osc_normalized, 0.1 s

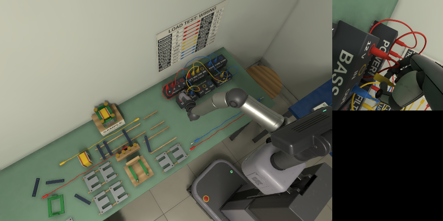R 612 -108 84, 32 -82 -47, 94 35 4, 2, tips 15 28 90, 16 47 92, 6 38 53, -9 36 47. Base. Camera 224 442 1329, 28 -28 -92, -68 -73 1

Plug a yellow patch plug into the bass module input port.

[-0.003, -0.002, -0.010, 0.000, 0.000, 0.000, 1.00, 0.000, 0.000, 0.000, 0.000, 0.000, 0.000, 0.000, 0.000, 0.000, 0.000, 0.000, 0.000, 0.000, 0.000, 0.000]
